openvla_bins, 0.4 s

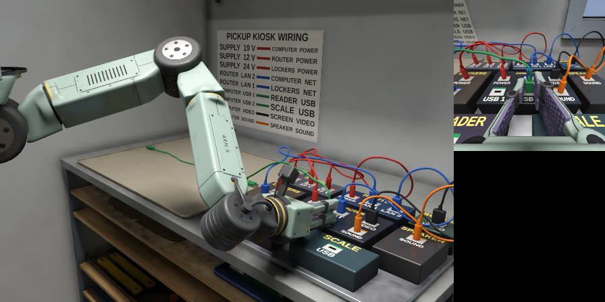R 182 110 791, 72 2 69, 68 21 -71, 16. Base. Camera 1207, -1 -96 -28

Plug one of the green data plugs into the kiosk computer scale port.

128 130 128 127 128 129 58 128 128 128
